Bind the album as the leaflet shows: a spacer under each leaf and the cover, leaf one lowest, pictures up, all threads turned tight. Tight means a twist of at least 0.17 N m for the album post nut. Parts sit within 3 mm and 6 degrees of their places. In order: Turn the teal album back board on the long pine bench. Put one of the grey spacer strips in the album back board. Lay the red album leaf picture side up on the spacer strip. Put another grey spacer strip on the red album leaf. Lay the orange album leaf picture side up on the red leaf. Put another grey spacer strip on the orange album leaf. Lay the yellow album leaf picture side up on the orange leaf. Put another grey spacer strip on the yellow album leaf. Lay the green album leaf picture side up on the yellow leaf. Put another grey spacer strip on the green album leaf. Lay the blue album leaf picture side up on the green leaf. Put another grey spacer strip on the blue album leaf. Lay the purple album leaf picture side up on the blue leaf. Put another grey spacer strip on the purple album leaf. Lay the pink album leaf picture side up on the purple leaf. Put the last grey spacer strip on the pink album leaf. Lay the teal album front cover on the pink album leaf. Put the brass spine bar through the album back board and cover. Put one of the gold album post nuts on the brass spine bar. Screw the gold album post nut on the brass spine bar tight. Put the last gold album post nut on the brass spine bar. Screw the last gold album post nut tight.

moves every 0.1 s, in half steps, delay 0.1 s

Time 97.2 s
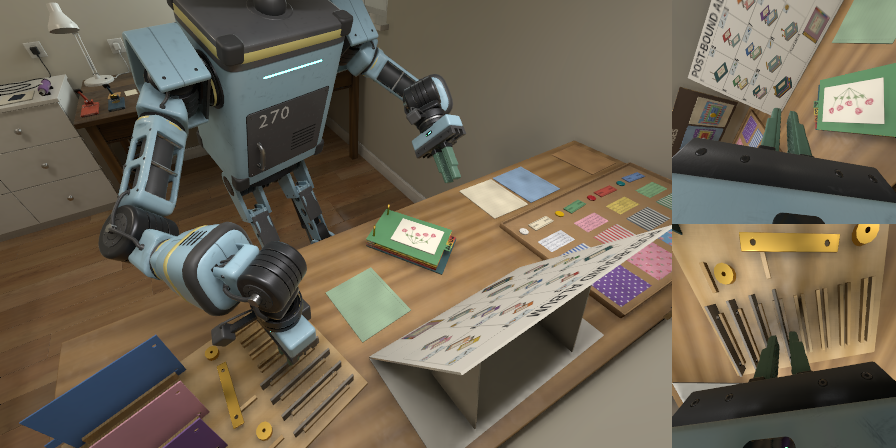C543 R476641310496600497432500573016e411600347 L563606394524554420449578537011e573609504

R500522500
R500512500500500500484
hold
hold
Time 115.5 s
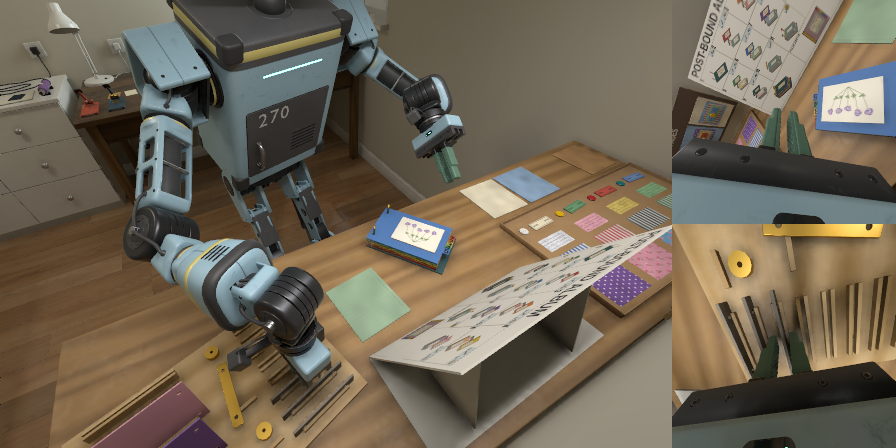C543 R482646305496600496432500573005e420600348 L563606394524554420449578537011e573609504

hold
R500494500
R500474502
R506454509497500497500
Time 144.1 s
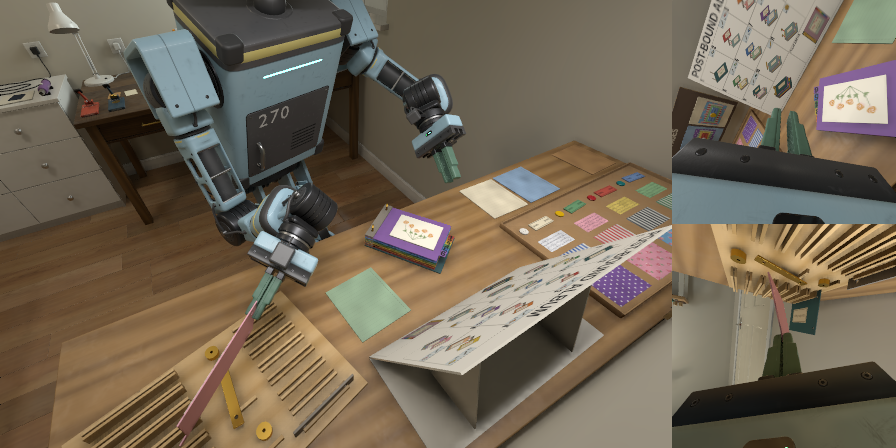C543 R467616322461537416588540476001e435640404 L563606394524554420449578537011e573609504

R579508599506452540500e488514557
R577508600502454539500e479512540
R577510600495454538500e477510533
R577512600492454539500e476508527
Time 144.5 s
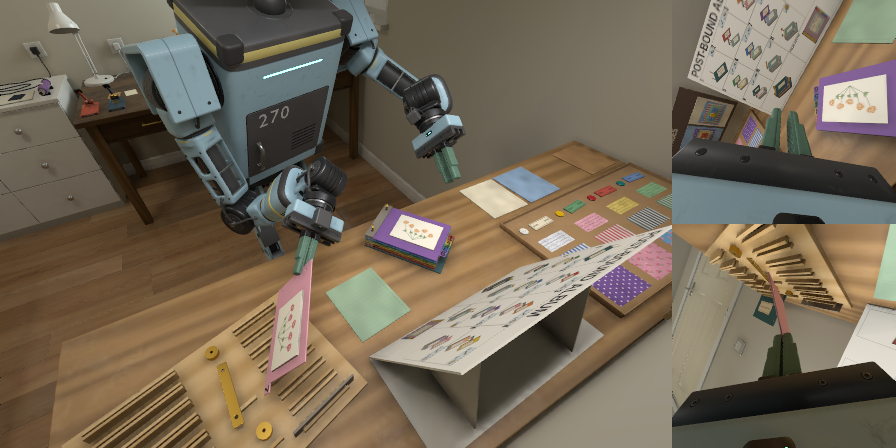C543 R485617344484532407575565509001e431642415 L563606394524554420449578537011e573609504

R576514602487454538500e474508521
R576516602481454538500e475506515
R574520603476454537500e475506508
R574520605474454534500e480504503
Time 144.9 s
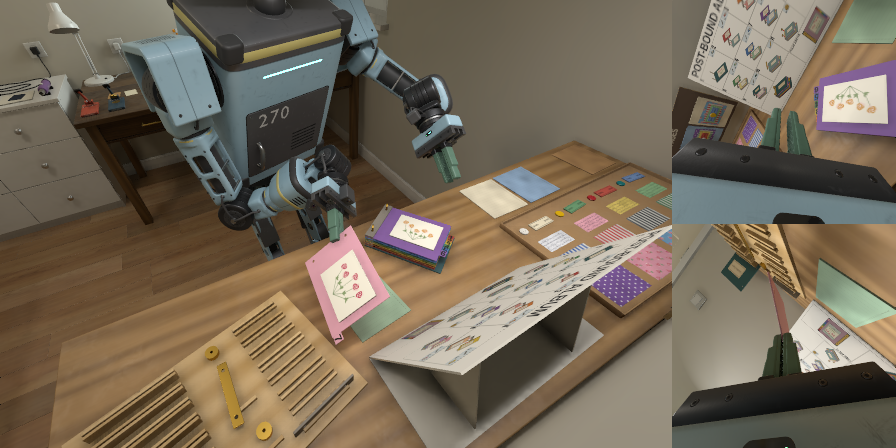C543 R502620367510520403547586522001e426644419 L563606394524554420449578537011e573609504

R573522607471452530500e483502498
R572524605468452529500e487502491
R570530604466452529500e490500486
R565536599468452527500e494500483
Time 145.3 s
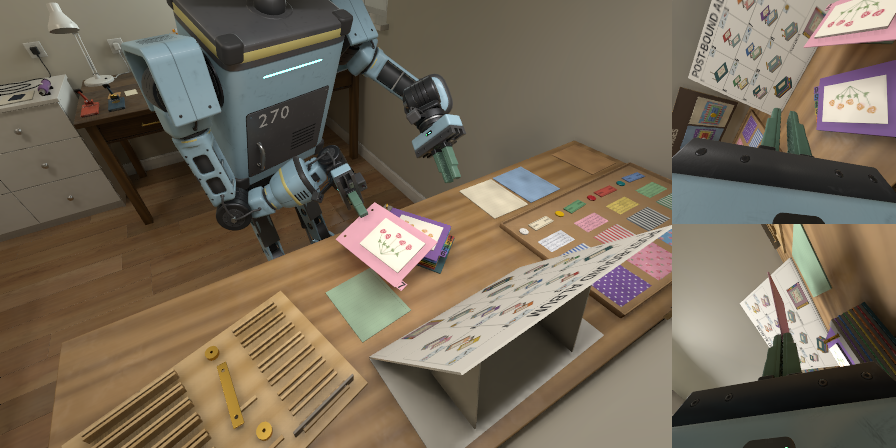C543 R518625390542504409518597513001e424644418 L563606394524554420449578537011e573609504

R546538573477462522500e491500482
R527540541484474519500
R512528514492486510500
R505514503
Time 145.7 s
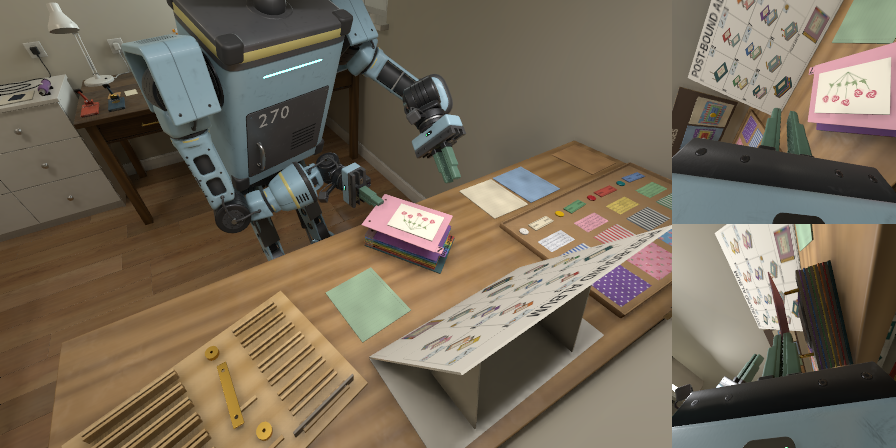C543 R527632404563499422501600500001e422644415 L563606394524554420449578537011e573609504

hold
hold
hold
R500500498
R499500496
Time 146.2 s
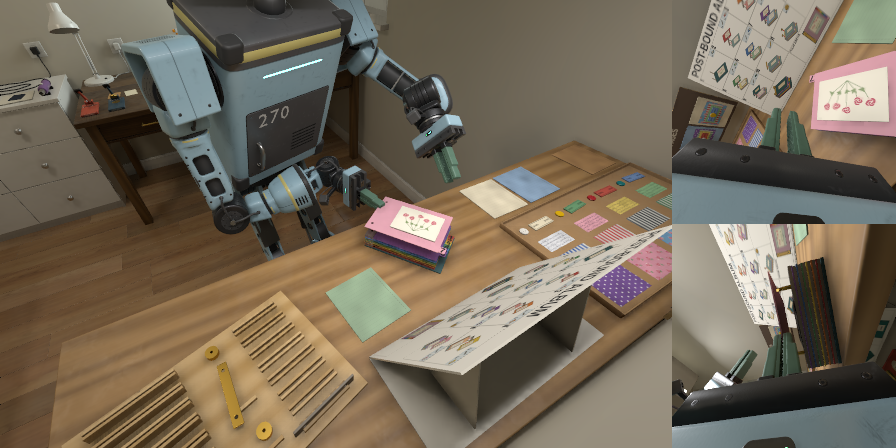C543 R527633404564500423500600500001e422644415 L563606394524554420449578537011e573609504

R501500496
R501502498
R502504500
R500506500
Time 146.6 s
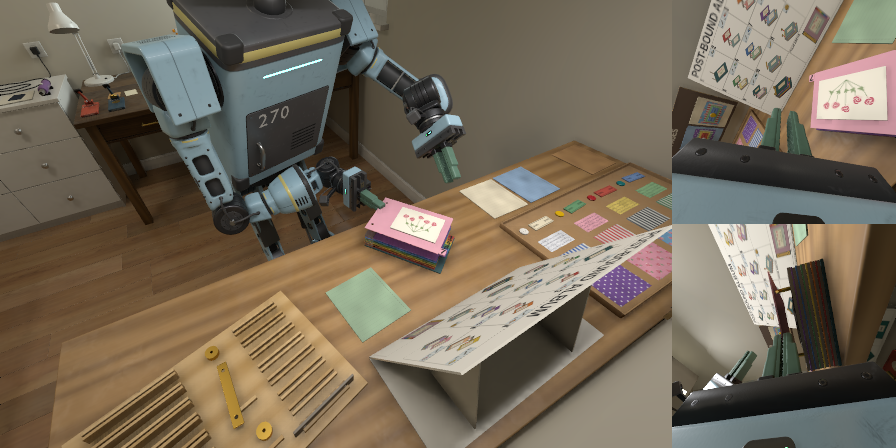C543 R527634404564500423500600500001e422644414 L563606394524554420449578537011e573609504

R500508500
R500510500
R500510500
hold
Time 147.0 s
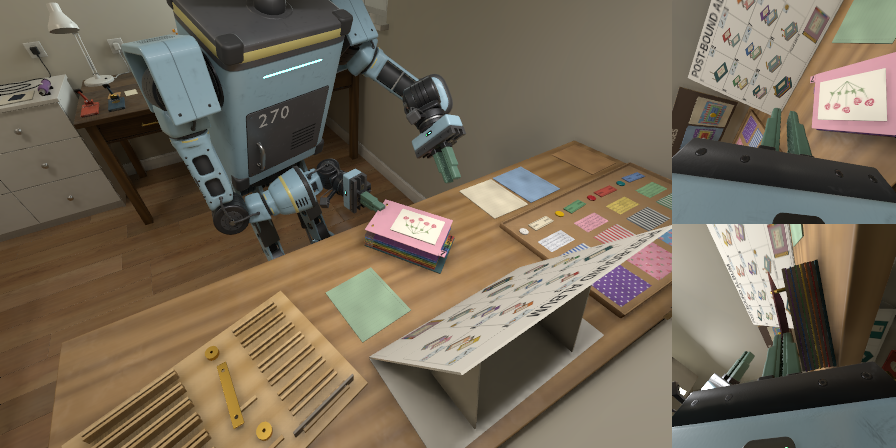C543 R527636404564500423500600500001e422644414 L563606394524554420449578537011e573609504

hold
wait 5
R500498500
R500498500500500500510
R500498500500500500507
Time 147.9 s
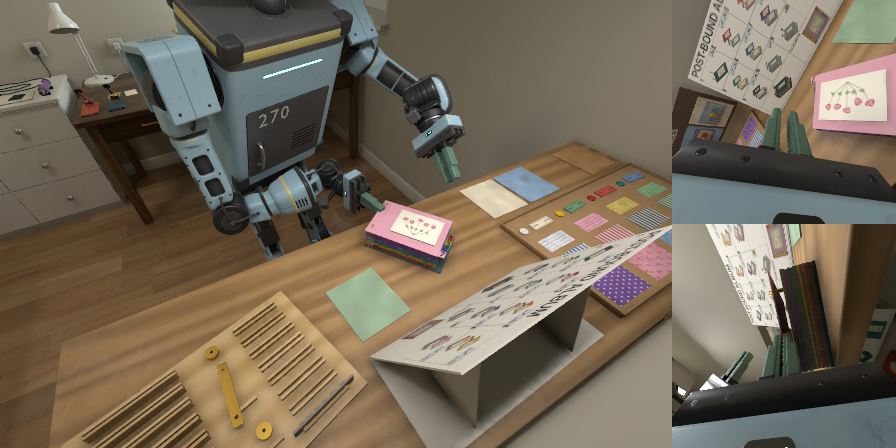C543 R527636404564500423500600500001e422644414 L563606394524554420449578537011e573609504

hold
hold
R497500503
R473500515
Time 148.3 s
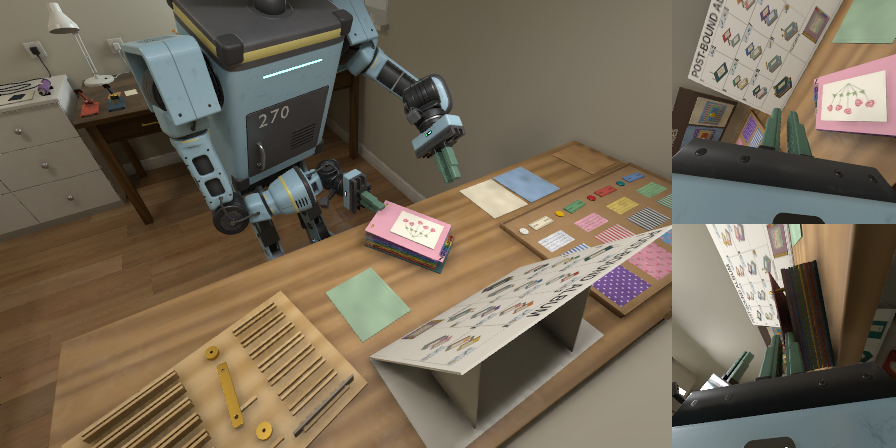C543 R527635404564500423500600500006e422644415 L563606394524554420449578537011e573609504

R450498521500498502500
R445490487509494510500
R454484442519492518500e445498454
R467484405522490521500e458490432
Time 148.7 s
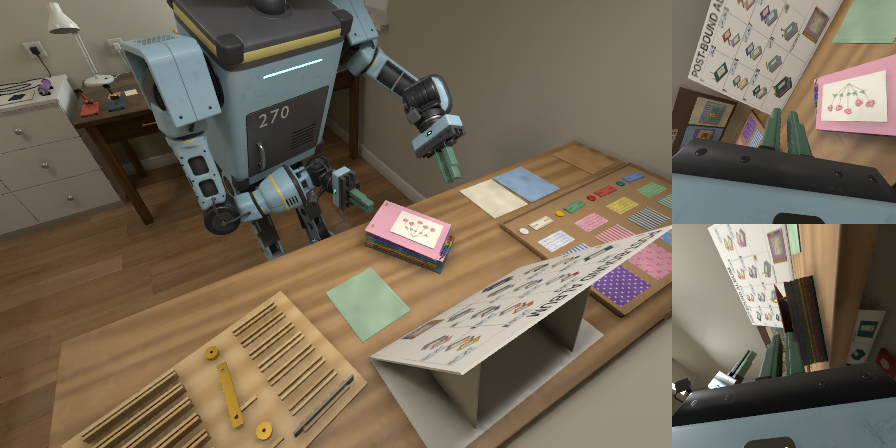C543 R517634403566507425495600505006e410644411 L563606394524554419449578537011e573609504

R479486388521492524510e470484423
R486488382521494524500e485478419
R487494384523496525500e496474419
R486500382526500530500e508470419
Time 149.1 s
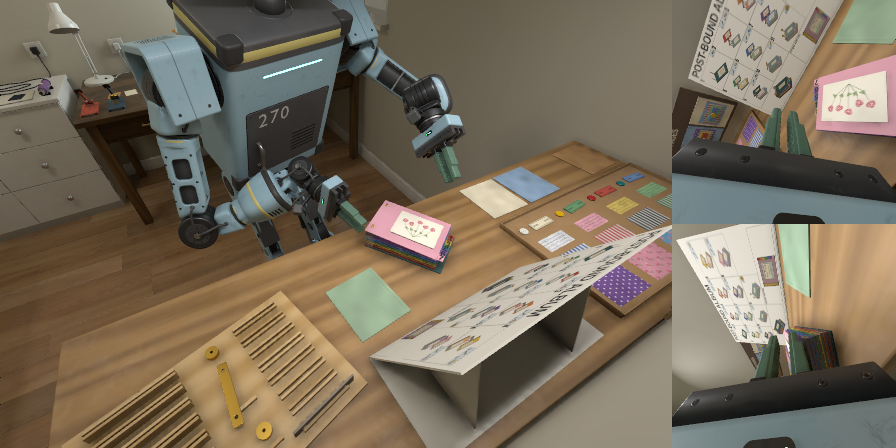C543 R513632378566531432477595520016e406640393 L563606394524554419449578537011e573609504

R484502382527504532500e519466421
R484506380529506534500
R482508381532506537500
R480506383533506539500
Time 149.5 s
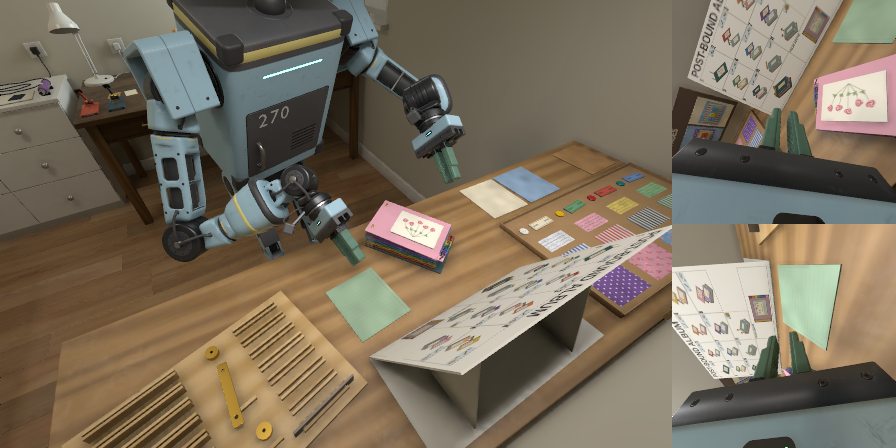C543 R509632351553560440456580540016e411631376 L563606394524554420449578537011e573609504

R477506386534506537500
R475504387536506536500
R474500389538506536500
R473496395535504532500
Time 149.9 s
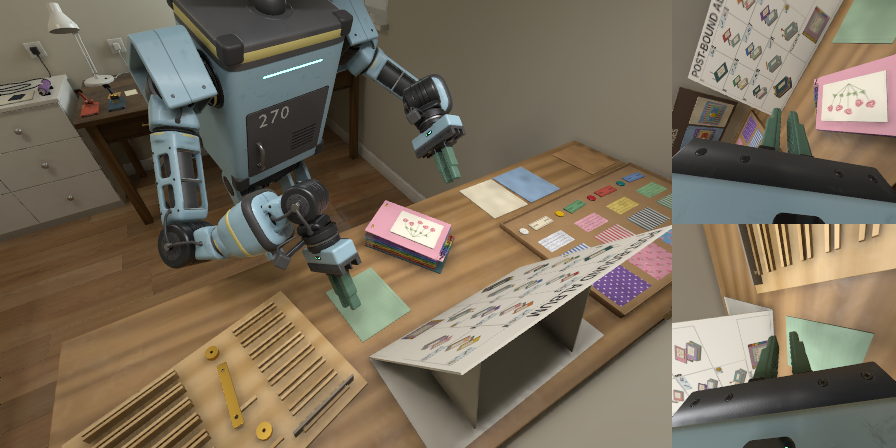C543 R504634325530586458439551560016e421619361 L563606394524554420449578537011e573609504

R473496402532502529500
R471496410529504524500
R472498425523504519500
R474502432521502517500
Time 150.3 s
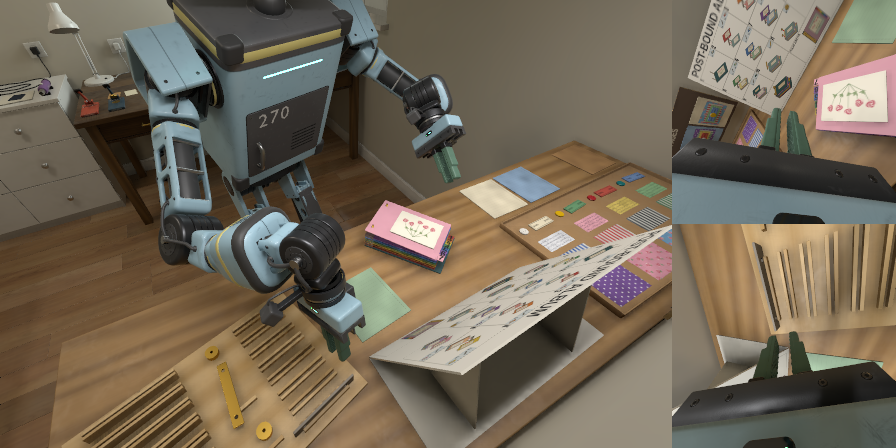C543 R497633304510597480433522571016e431604352 L563606394524554420449578537011e573609504

R479512441521502517500
R483526457519502518500
R488526476514502513500
R493514489
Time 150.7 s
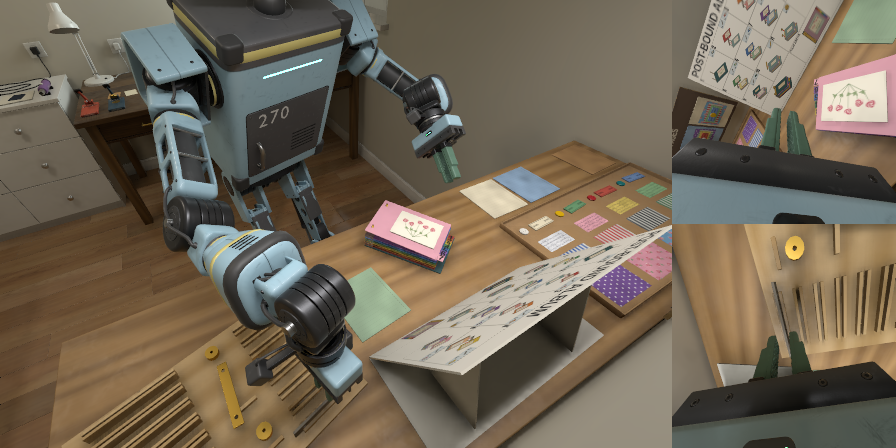C543 R493636294497600496432501573016e441591349 L563606394524554420449578537011e573609504

hold
hold
hold
hold
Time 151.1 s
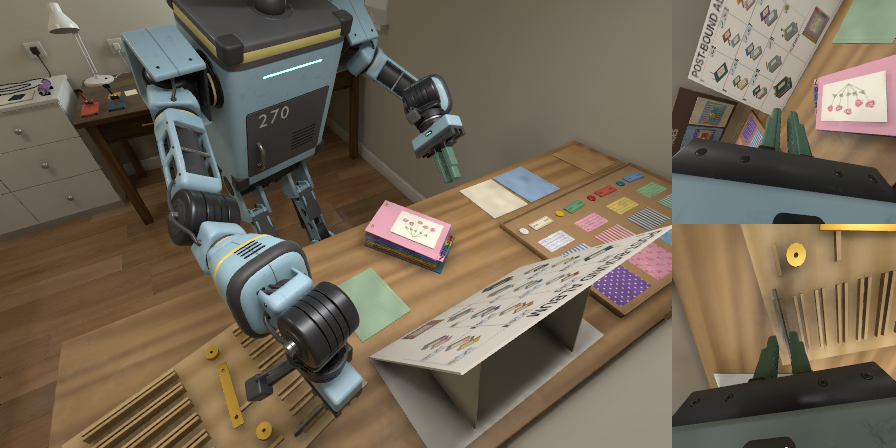C543 R493637293496600497432500573016e441591349 L563606394524554420449578537011e573609504

R500514500
R500530500
R500536502
R500532500
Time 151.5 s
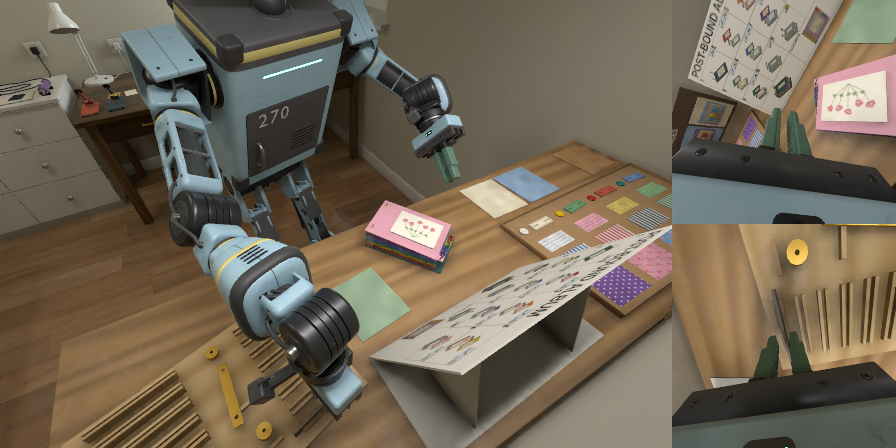C543 R493642293496600497432500573016e441593350 L563606394524554420449578537011e573609504

R500522500
R500510500500500500484
hold
hold
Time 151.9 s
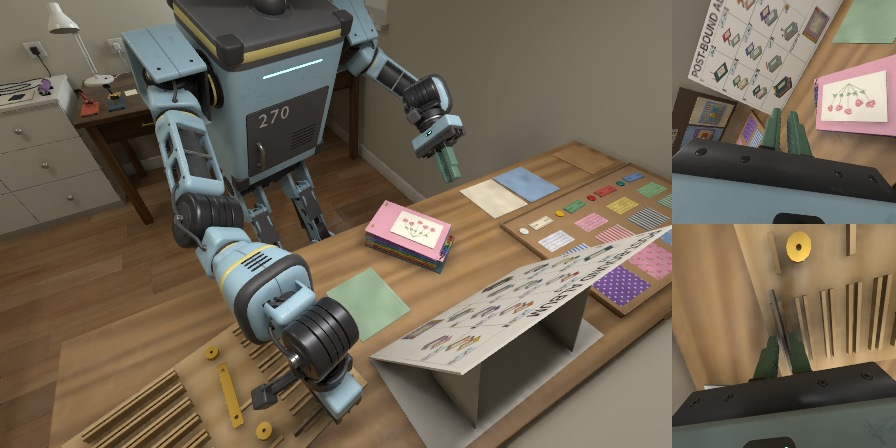C543 R493645293496600497432500573004e442593351 L563606394524554420449578537011e573609504

hold
R500496502
R503472503498500499500
R504452509495500497500
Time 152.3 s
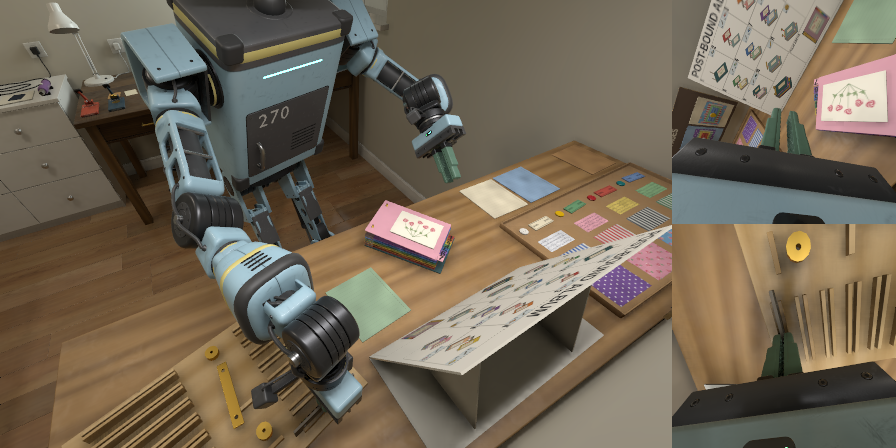C543 R493643293497600496432501573003e441594350 L563606394524554420449578537011e573609504

R513458528490500494500
R523476548483500492500
R527486557479500489500
R531492566476500486500
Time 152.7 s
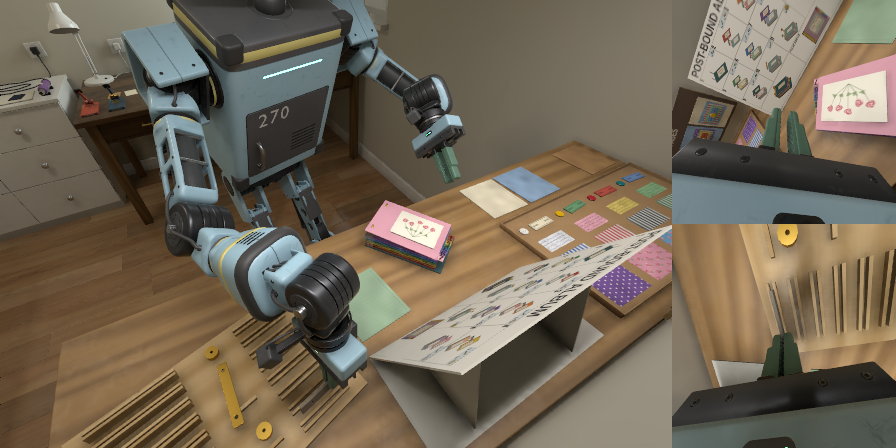C543 R497636302503599484433514573003e434602352 L563606394524554420449578537011e573609504

R537496581472500480500
R540498591467498477500
R540496601462498473500e467568548
R543494611460496467500e469568556
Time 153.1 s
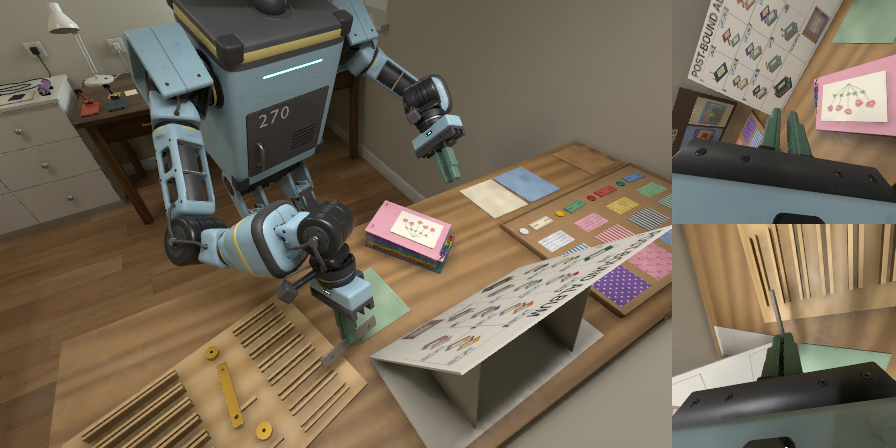C543 R506635322520589459438543565003e426617361 L563606394524554419449578537011e573609504

R541492613459494463500
R538488616461492462500
R534486617463490460500
R532486618467488459500
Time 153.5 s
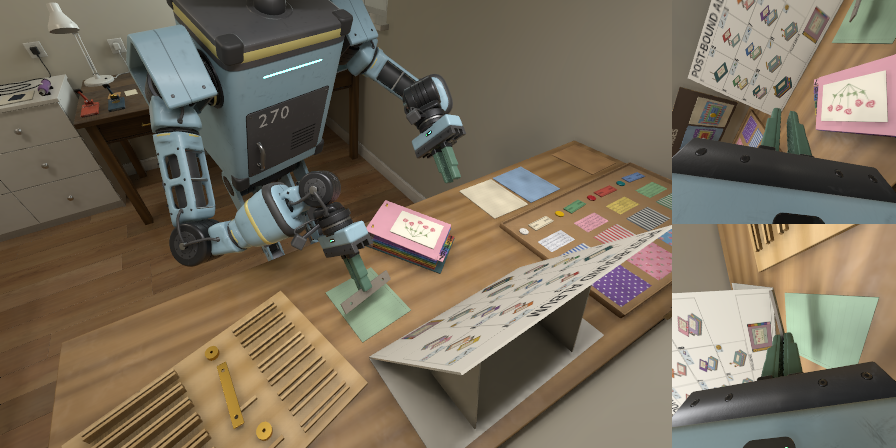C543 R514632347545564438452576544003e419629373 L563606394524554420449578537011e573609504

R529486621469484458500
R527486623471480460500
R526490624474478461500
R523494622476476463500
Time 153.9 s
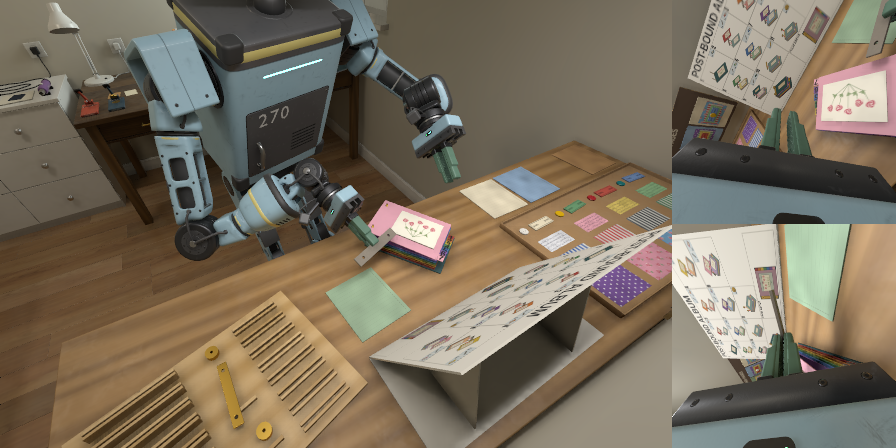C543 R520629375569532435475595520003e413637386 L563606394524554420449578537011e573609504

R519500621478476464500e476518541
R515508608479476468500e481512532
R511520574483482473500e483508521
R504524540487490483500
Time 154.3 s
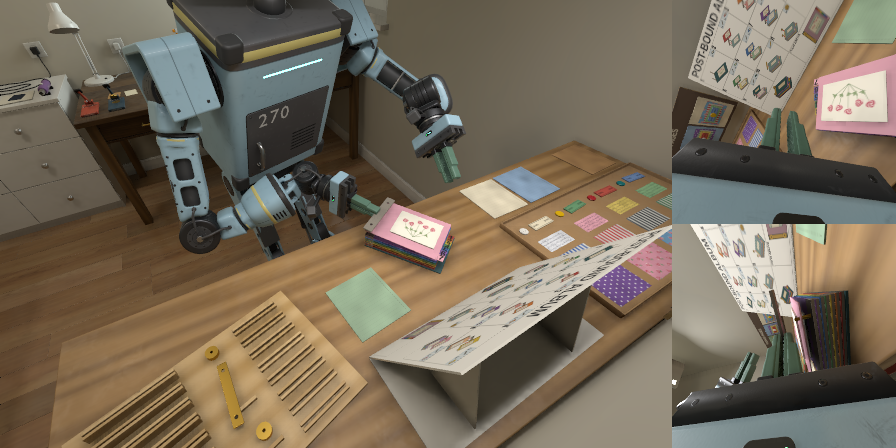C543 R524631398584504445497600503003e409640394 L563606394524554420449578537011e573609504

R502516514494494493500
R500508502
hold
hold
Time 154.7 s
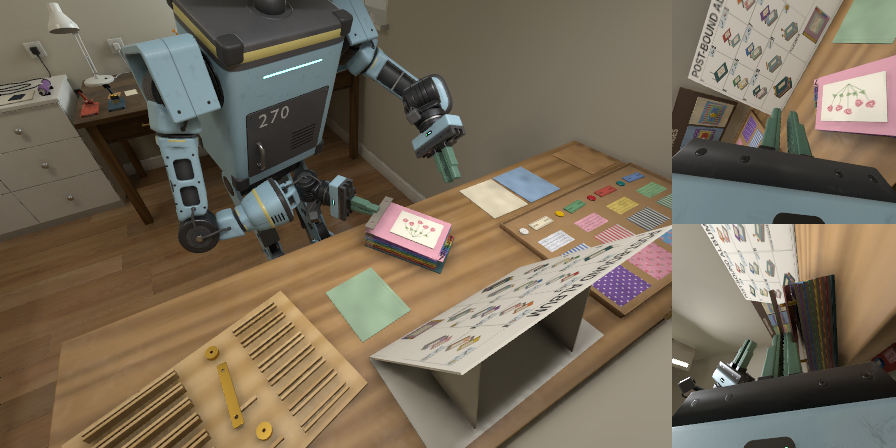C543 R524633400585500448500600500003e408640394 L563606394524554420449578537011e573609504

hold
R501500498
R501500498500502500500
R501502498
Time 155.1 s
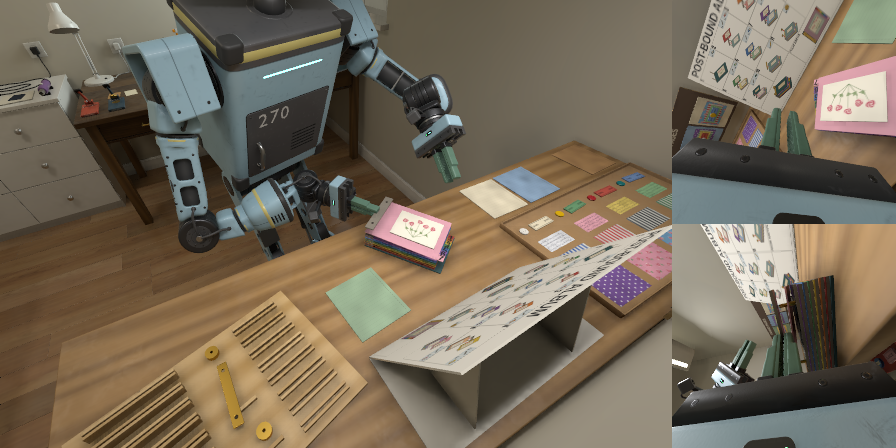C543 R524633400585500447500600500003e408641394 L563606394524554420449578537011e573609504

R500506500
R500506500
hold
R500502500500500500500
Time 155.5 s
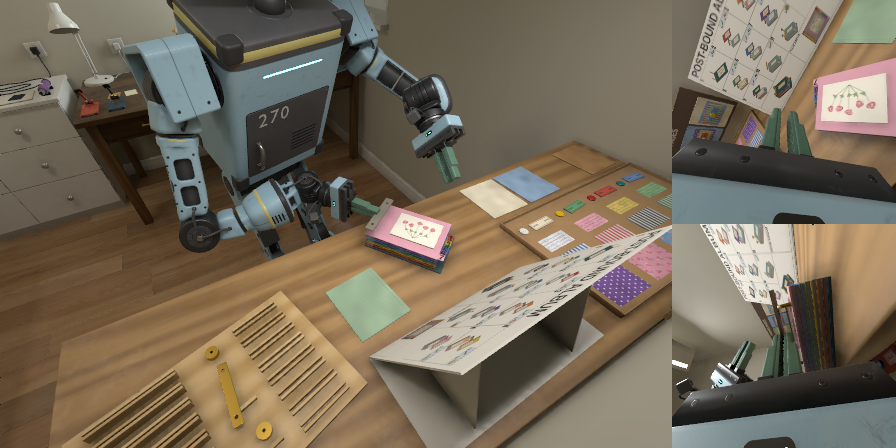C543 R524634399585500447500600500003e408641395 L563606394524554420449578537011e573609504

hold
hold
R500502500
R500504500
R500506500
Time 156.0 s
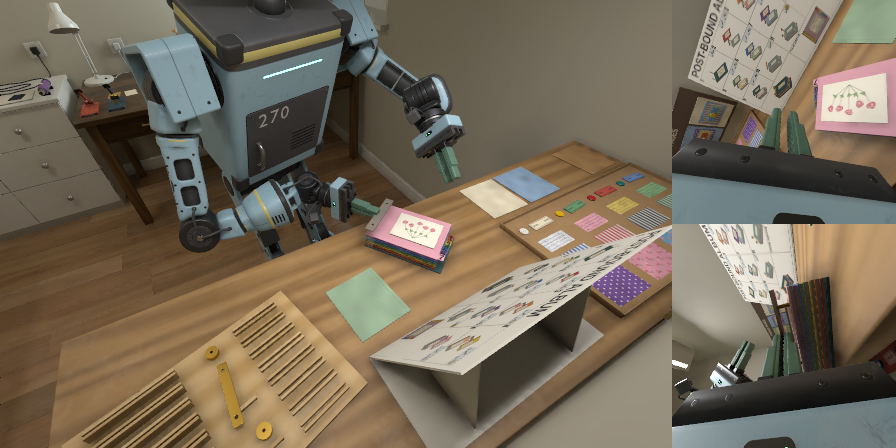C543 R524635399585500447500600500003e408641395 L563606394524554420449578537011e573609504

R500508500
hold
hold
hold
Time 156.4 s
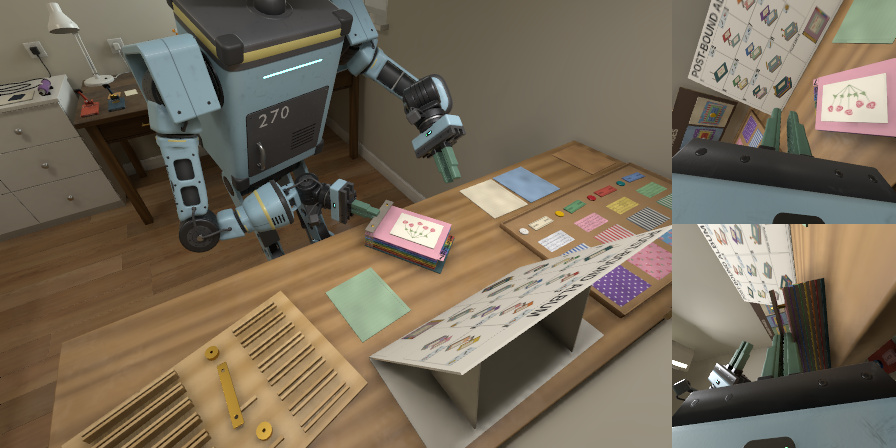C543 R524636399585500447500600500003e408641395 L563606394524554420449578537011e573609504

hold
R500498500500500500510
R500498500500500500506
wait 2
R494500501
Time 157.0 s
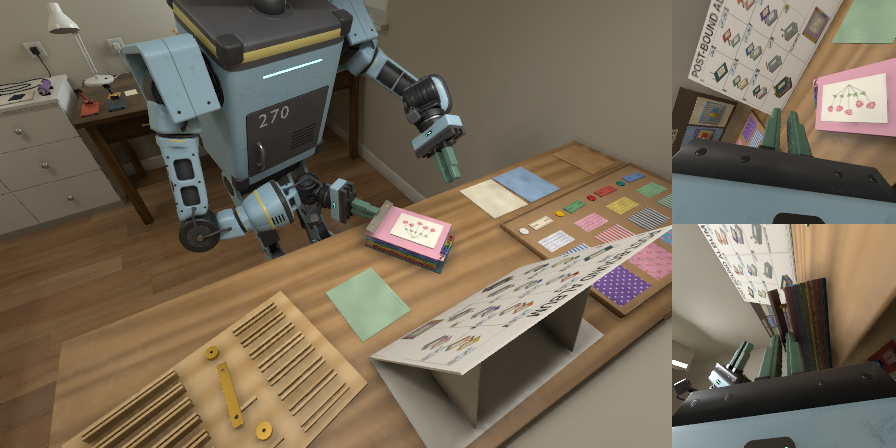C543 R524635399585500447500600500008e408641395 L563606394524554420449578537011e573609504

R473500515
R448496522501502498500
R435480490506514482500e456498507
R435462447510528468500e466496503
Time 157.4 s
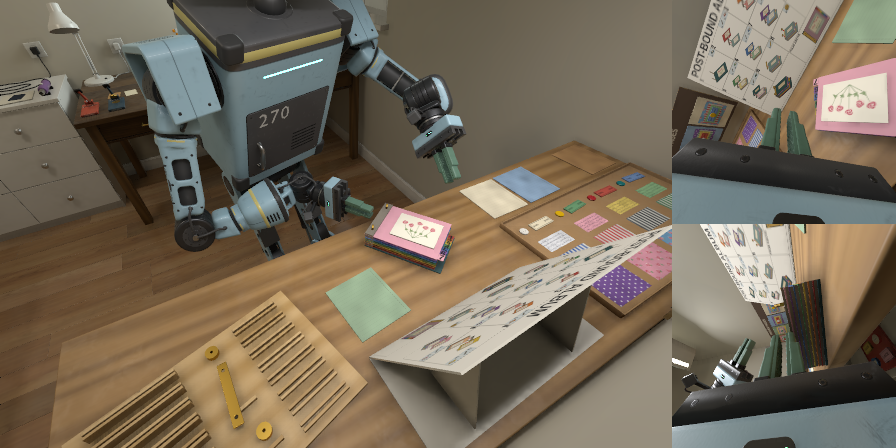C543 R516634402584499445502600501008e400641396 L563606394524554419449578537011e573609504

R444454411513534464500e476494496
R453456390515536461508e487494489
R458460383515536461500e497494486
R459464380517536461500e505496486
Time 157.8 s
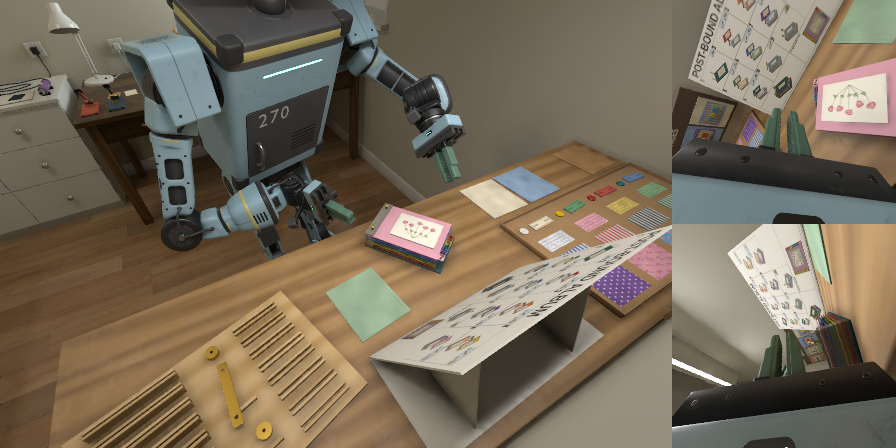C543 R504625381564484425531595507016e397639394 L563606394524554419449578537011e573609504

R463470379517536461500e514498488
R463476379519536460500e523502492
R465480379518538458500e533502493
R467484378518540458500e546502492
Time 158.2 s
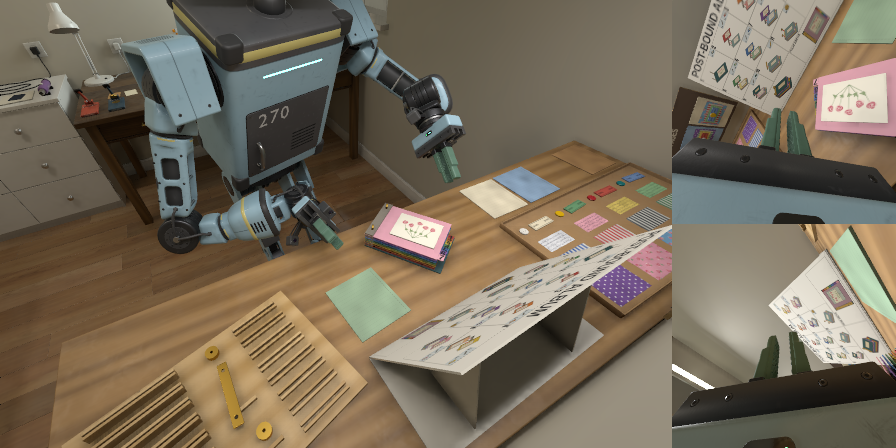C543 R495619355536480409560580506016e401639392 L563606394524554420449577537011e573609504

R467488378520542456500e558500491
R467494378520542456500
R469498380518544456500
R471502379518546456500
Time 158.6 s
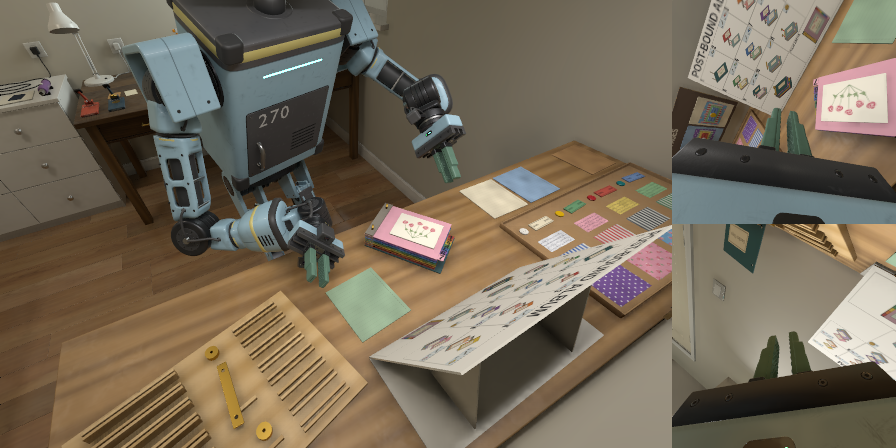C543 R488617328499486401583555492016e415638389 L563606394524554420449578537011e573609504

R472504381516548457500
R470506384516548457500e595462461
R470510384514550457500
R469512386512550458500
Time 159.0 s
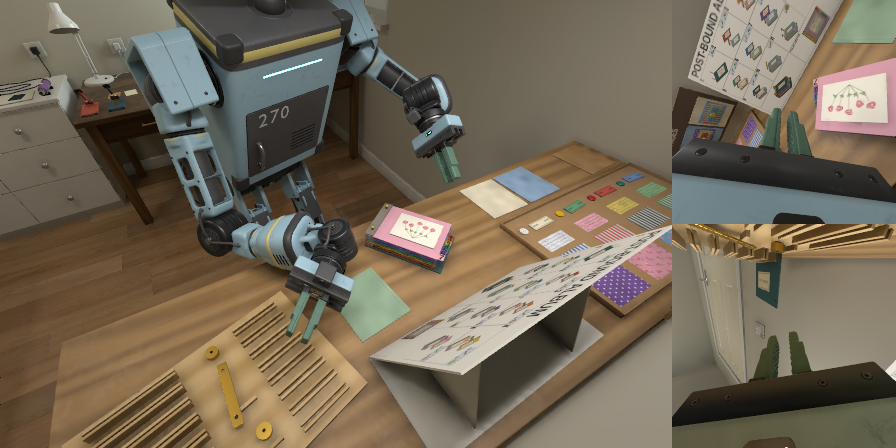C543 R480618302461504408589528464016e436630381 L563606394524554420449578537011e573609504

R470514400512544460500
R472516416509538465500
R470518425508536467500
R467518434509532471500
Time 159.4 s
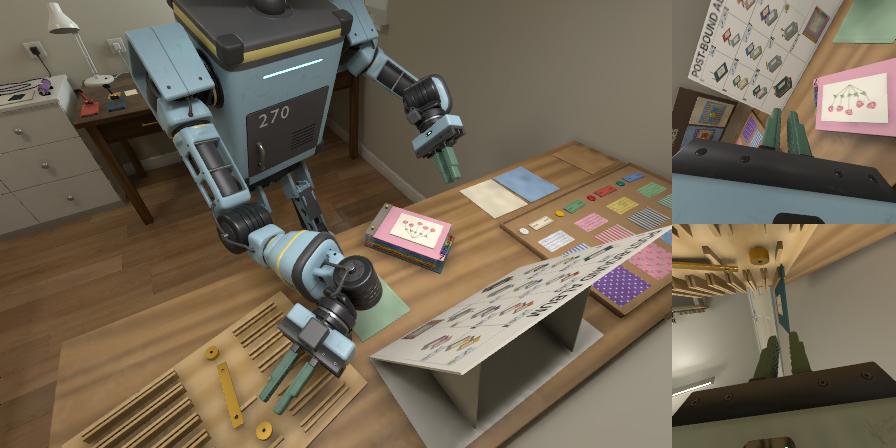C543 R473621281437524426577507437016e451613370 L563606394524554420449578537011e573609504

R471518450508524475500
R485512475
hold
hold
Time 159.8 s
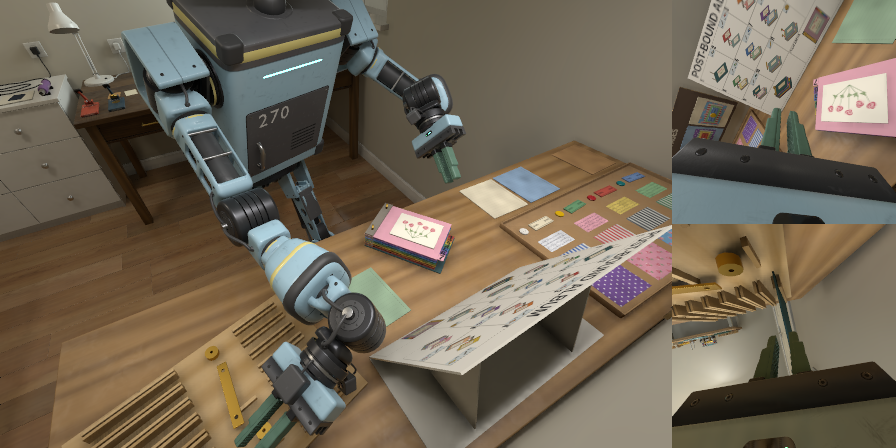C543 R468624272431536437567500426016e455603364 L563606394524554420449578537011e573609504

R502498500500500500500
hold
hold
R491506490
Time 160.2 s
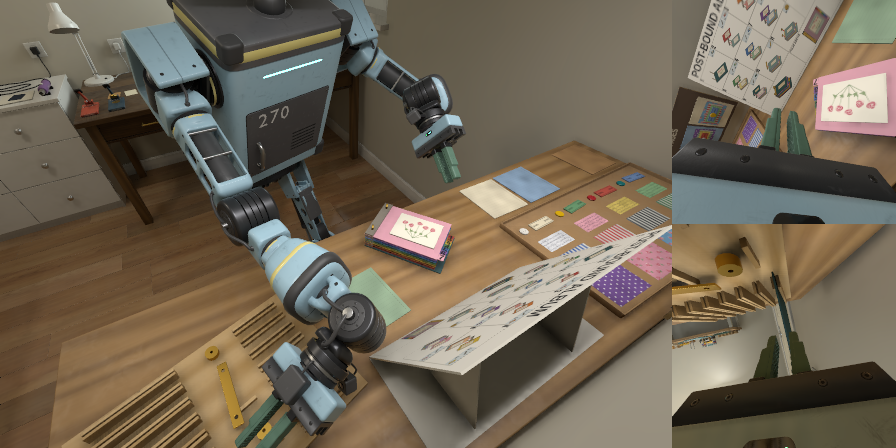C543 R469624272431536437567500426016e455603364 L563606394524554420449578537011e573609504

R480512480
R477514475
R479512474
R485508483
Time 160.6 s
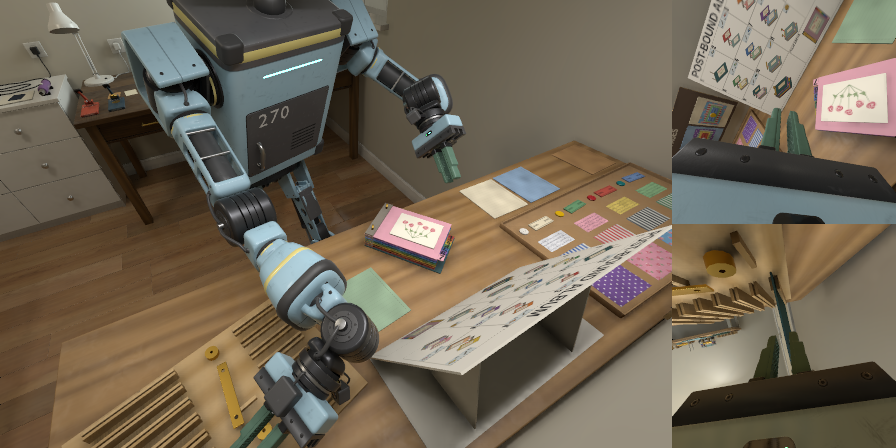C543 R465627268431536437567500426016e454600361 L563606394524554420449578537011e573609504

R492504492502500500484
hold
hold
hold
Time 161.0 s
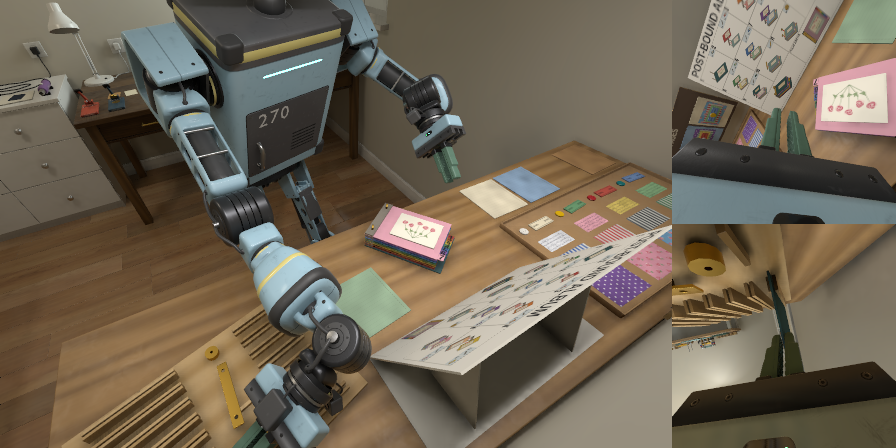C543 R463627266431536437567500426003e453599360 L563606394524554420449578537011e573609504

R502496501
R503474503
R506452509500498502500
R519450532502492510500
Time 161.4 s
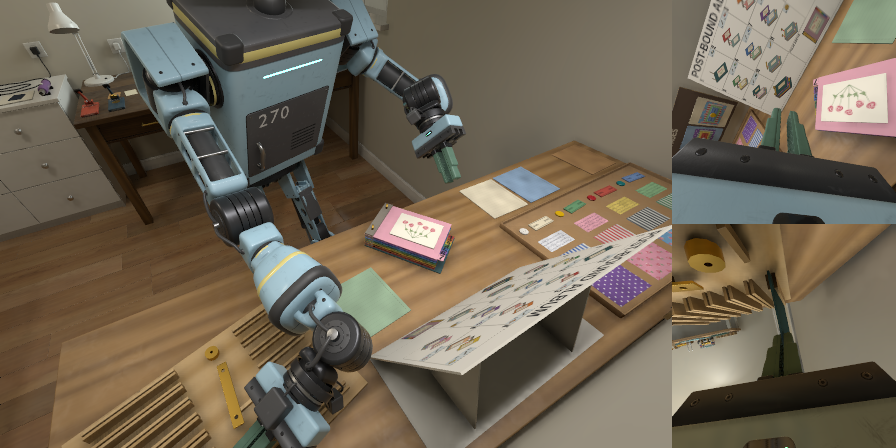C543 R464623266431536437568501426002e453601361 L563606394524554420449578537011e573609504

R532460562505484519500
R543472586507476527500
R547484602511470534500
R549494611512466538500
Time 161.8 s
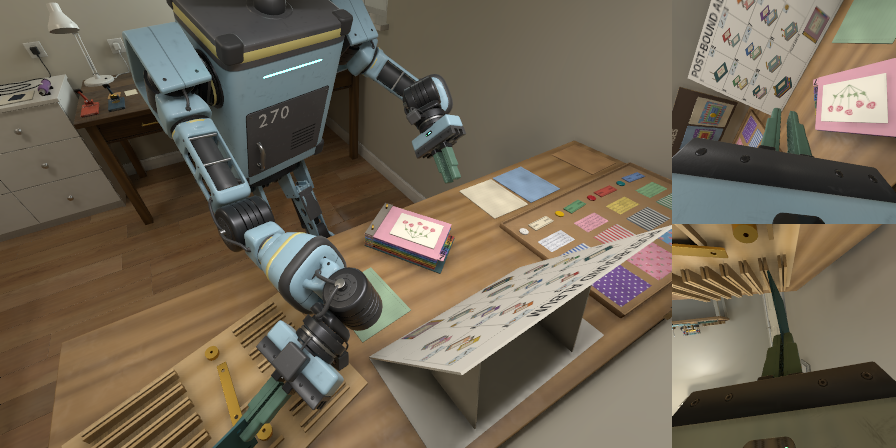C543 R471615281436530429577515437002e449617372 L563606394524554420449578537011e573609504

R549500611510464539500e465564556
R549502611508462537500e462556551
R549504611509460537500e467552558
R548504614508460537500e474550575
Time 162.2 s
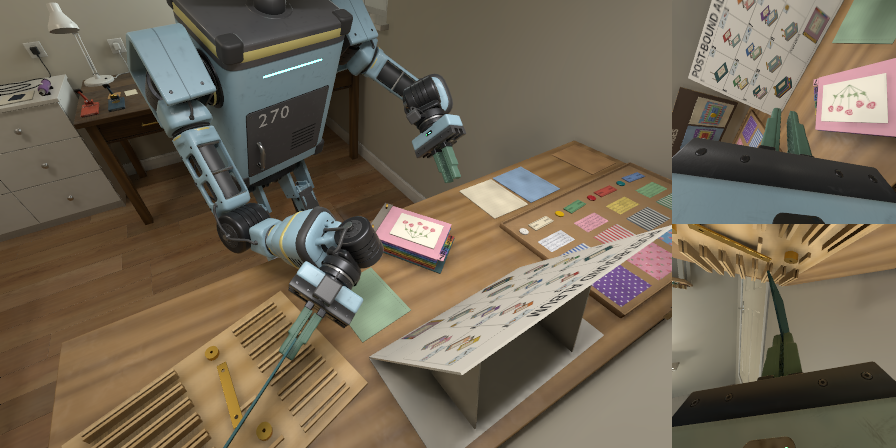C543 R482615306452520415583542463002e441630385 L563606394524554420449578537011e573609504

R548502614505458536500e473544571
R548506614505458534500e464536555
R548508614503456534500
R550508613501456535500
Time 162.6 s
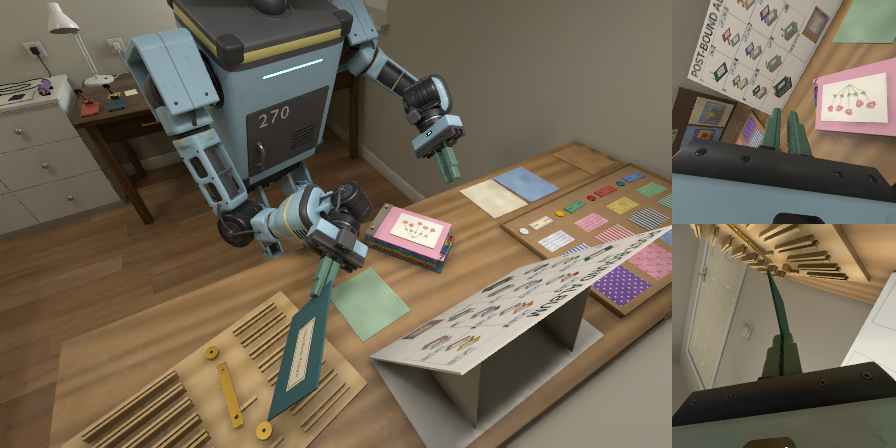C543 R492616331477515404576564492002e434639398 L563606394524554420449578537011e573609504

R550512615498456533500
R550512615494456534500e466514527
R550514615490456534500e470510520
R552518613488456534500e476508519
